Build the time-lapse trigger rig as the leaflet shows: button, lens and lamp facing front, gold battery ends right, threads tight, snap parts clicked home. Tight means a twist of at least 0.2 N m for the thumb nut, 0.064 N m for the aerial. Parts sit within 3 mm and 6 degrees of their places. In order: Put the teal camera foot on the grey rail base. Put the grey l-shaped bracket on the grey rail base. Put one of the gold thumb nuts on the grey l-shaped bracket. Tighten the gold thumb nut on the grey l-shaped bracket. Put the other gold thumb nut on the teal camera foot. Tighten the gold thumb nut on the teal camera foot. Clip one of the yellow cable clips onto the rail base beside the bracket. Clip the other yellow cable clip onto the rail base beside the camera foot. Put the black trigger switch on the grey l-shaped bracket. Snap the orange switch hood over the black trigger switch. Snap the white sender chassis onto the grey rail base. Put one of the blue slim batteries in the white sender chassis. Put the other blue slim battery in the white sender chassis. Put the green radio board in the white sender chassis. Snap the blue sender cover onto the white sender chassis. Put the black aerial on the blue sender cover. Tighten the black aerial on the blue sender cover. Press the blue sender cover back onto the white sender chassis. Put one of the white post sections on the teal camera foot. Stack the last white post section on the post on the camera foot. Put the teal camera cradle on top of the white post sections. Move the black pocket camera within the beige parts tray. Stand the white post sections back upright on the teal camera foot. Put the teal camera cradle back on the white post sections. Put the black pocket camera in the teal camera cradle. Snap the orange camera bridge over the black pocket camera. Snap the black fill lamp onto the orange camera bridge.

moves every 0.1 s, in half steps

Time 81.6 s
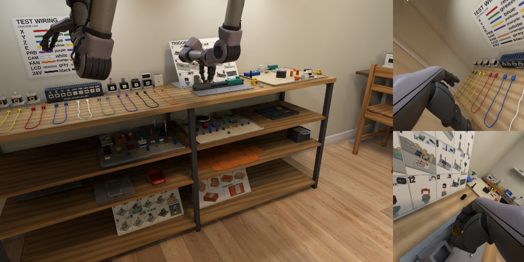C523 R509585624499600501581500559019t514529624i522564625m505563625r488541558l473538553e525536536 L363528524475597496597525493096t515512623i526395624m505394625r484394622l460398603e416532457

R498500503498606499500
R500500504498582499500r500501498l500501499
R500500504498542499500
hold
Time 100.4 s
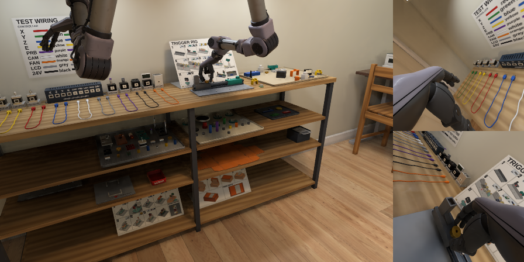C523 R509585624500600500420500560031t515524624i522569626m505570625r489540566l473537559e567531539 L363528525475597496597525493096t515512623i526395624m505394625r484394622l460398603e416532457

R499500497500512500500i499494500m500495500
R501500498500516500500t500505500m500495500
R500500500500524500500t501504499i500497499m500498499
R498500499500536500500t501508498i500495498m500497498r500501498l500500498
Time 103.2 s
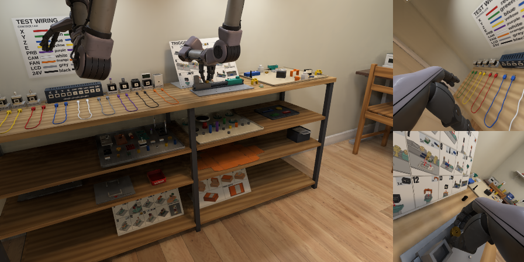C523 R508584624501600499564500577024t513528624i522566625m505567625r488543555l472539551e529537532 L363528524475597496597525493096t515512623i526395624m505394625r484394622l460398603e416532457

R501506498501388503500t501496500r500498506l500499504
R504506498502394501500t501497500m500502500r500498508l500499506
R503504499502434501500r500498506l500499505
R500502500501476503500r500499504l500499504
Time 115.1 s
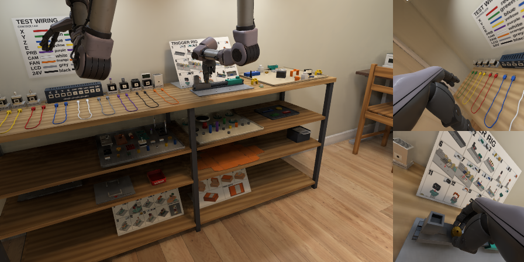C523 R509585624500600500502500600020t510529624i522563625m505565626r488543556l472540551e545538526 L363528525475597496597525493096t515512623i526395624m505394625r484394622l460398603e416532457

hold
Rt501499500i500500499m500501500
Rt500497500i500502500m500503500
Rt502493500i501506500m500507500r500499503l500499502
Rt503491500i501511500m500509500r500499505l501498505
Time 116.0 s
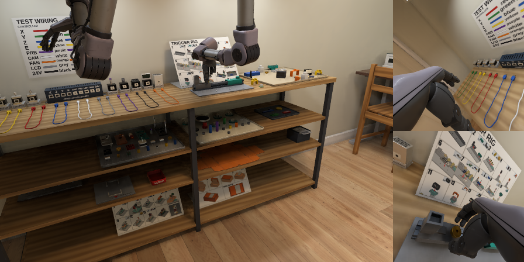C523 R509585624500600500503500600042t514519624i523575625m505575626r489541564l473537558e545538526 L363528524475597496597525493096t515512623i526395624m505394625r484394622l460398603e416532457

hold
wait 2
R500498500
R500488500
R500474500
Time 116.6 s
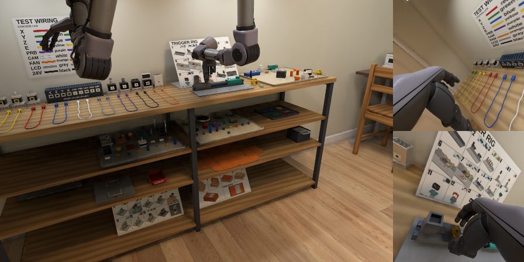C523 R509584624500600500502500600042t514518624i523575625m505575626r489540566l473537559e545538527 L363528524475597496597525493096t515512623i526395624m505394625r484394622l460398603e416532457

R500458500
R500452500
R500458500
R500470500
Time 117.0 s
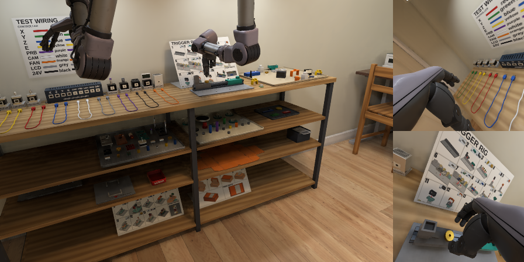C523 R509576624500600500503500600042t514518624i523575625m505575626r489540566l473537559e546538527 L363528525475597496597525493096t515512623i526395624m505394625r484394622l460398603e416532457

R500484500
hold
hold
hold
B500498500
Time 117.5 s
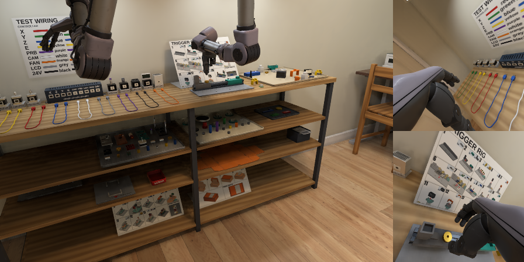C523 R509573624500600500503500600042t514518624i523575625m505575626r489540566l473537559e546538528 L363528524475597496597525493096t515512623i526395624m505394625r484394622l460398603e416532457

B499492500
B498483500
B496474500
B495466500
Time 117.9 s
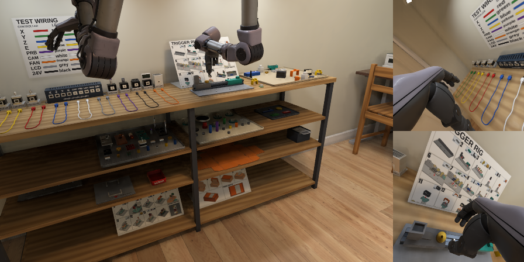C523 R514573627500600500503500600042t514518624i523575625m505575626r489540566l473537559e552538531 L368528527475597496597525493096t515512623i526395624m505394625r484394622l460398603e422532460

B494459499
B494451499
B493445499
B492439500
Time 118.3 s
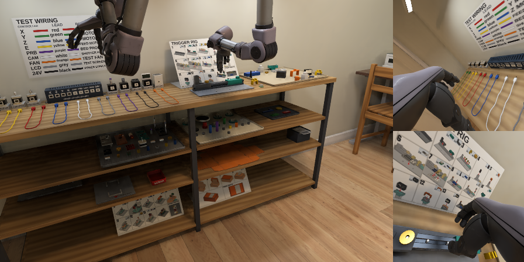C523 R533573636500600500503500600042t514518624i523575625m505575626r489540566l473537559e570538540 L386528537475597496597525493096t515512623i526395624m505394625r484394622l460398603e439532469

B491436500
B491433499
B491431499
B491429499
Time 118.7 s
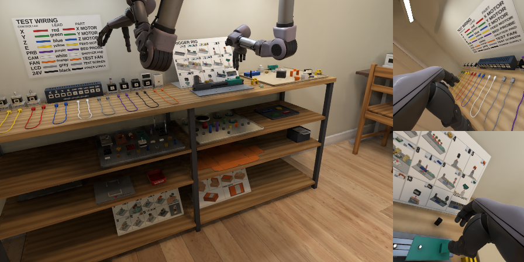C523 R558573650500600500503500600042t514518624i523575625m505575626r489540566l473537559e595538554 L412528551475597496597525492096t515512623i526395624m505394625r484394622l460398603e465532483

B491430500
B491431500
B491433499
B491437499
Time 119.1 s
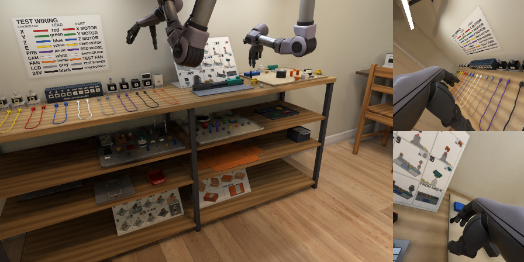C523 R586573664500600500503500600042t514518624i523575625m505575626r489540566l473537559e622538568 L439528566475597497597525492096t515512623i526395624m505394625r484394622l460398603e491532497

B492441499
B493445500
B494453500
B494459500
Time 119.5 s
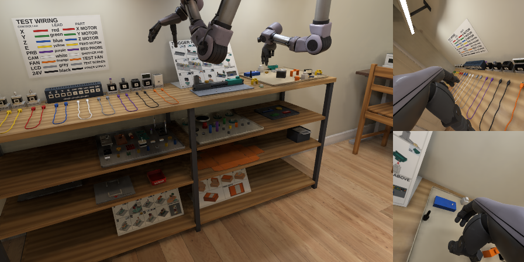C523 R605573674500600500503500600042t514518624i523575625m505575626r489540566l473537559e643538579 L458528576475597497597525492096t515512623i526395624m505394625r484394622l460398603e512532509

B495467499
B497475499
B498484500
B499492500
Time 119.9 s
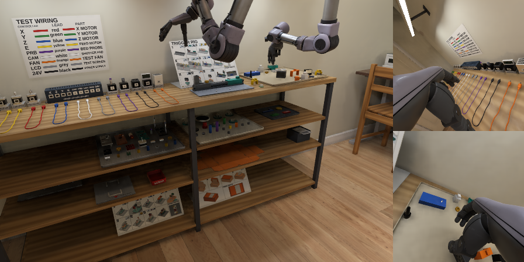C523 R617573681500600500503500600042t514518624i523575625m505575626r489540566l473537559e653538584 L470528582475597497597525492096t515512623i526395624m505394625r484394622l460398603e523532514

hold
hold
hold
hold
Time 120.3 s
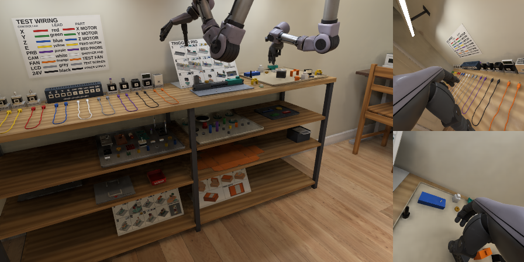C523 R617573681500600500503500600042t514518624i523575625m505575626r489540566l473537559e654538584 L470528582475597497596525492096t515512623i526395624m505394625r484394622l460398603e523532514

R501506520500504500500
R502514544500508500500
R503522569500512500500
R504528586500516500500
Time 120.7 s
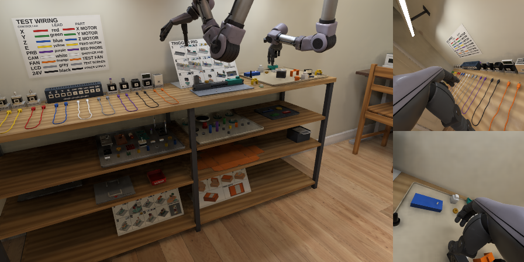C523 R618576689500600500509500600042t514518624i523575625m505575626r489540566l473537559e652537591 L471528582475597497596525492096t515512623i526395624m505394625r484394622l460398603e523532514

R504534598500518500500
R505534603503520499500
R505532596503518499500
R503530588500516500500
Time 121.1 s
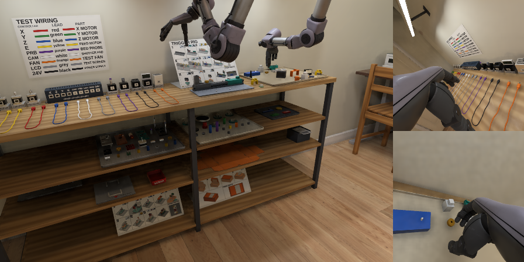C523 R619584710500600500522500598042t514518624i523575625m505575626r489540566l473537559e644531610 L471528582475597497596525492096t515512623i526395624m505394625r484394622l460398603e523532514

R503526566500512500500
R502522542503508499500
R502516516503504499500
hold
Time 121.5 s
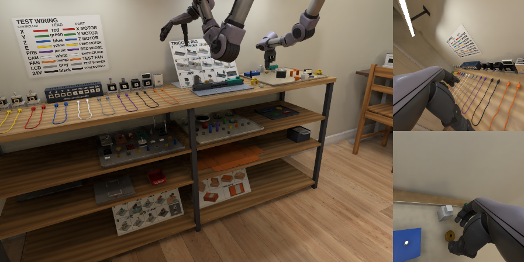C523 R619588719500600500528500596042t514518624i523575625m505575626r489540566l473537559e638525619 L471528583475597497596525492096t515512623i526395624m505394625r484394622l460398603e523532514

hold
hold
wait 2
R498500499
hold
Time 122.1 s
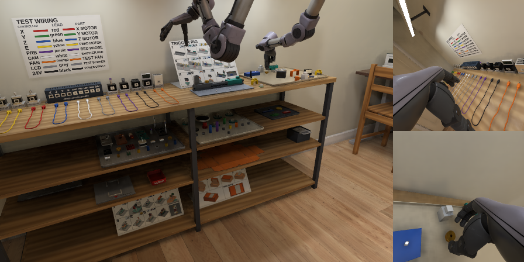C523 R619588719500600500528500596042t514518624i523575625m505575626r489540566l473537559e638526619 L471528582475597497596525492096t515512623i526395624m505394625r484394622l460398603e523532514

R498502499
hold
hold
hold
R502516501500498500500
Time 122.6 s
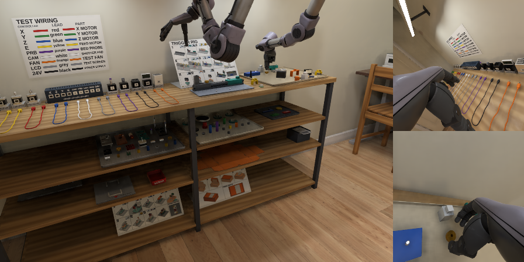C523 R619588719500600500528500596042t514518624i523575625m505575626r489540566l473537559e637526619 L471528582475597497596525492096t515512623i526395624m505394625r484394622l460398603e523532514

R502530501500494500500
R503534499
R500530500
R500518500
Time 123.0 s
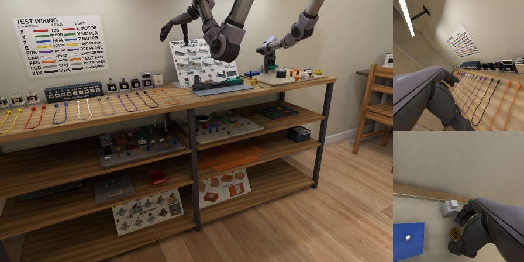C523 R619594720500600500526500597042t514518624i523575625m505575626r489540566l473537559e636524621 L471528582475597497596525492096t515512623i526395624m505394625r484394622l460398603e523532514

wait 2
R500500500
hold
R500500500500502500500t501503500i500497500m500496500
R500500500500504500500t501507500i499494500m500493500
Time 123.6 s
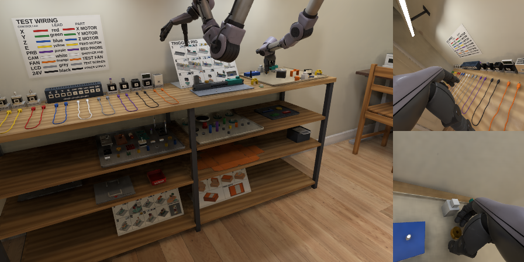C523 R619596720500600500527500596038t515520624i523574625m505573626r489540566l473537559e636524621 L471528582475597497596525492096t515512623i526395624m505394625r484394622l460398603e523532514

R500500500500504500500t500510500i499491500m500490500
Rt500511500i499490500m500489500
R500500500500502500500t500509500i499490500m500494500
Rt500499500i500496500m500499499
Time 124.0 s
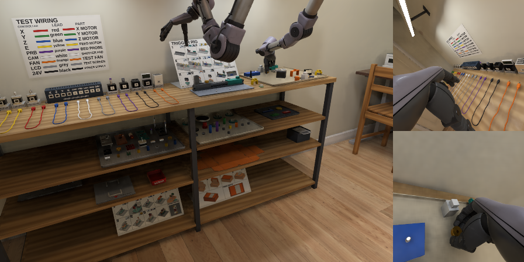C523 R619596720500600500528500596021t515528625i522564625m505564626r489540566l473537559e635524621 L471528582475597497596525492096t515512623i526395624m505394625r484394622l460398603e523532514

Rt500503499i500499500m500496499
Rt501512496i500496498m500492497r500500498l500501499
R501490498t502517495i500494498m500491497r500500497l500500497
R501470498500498500500
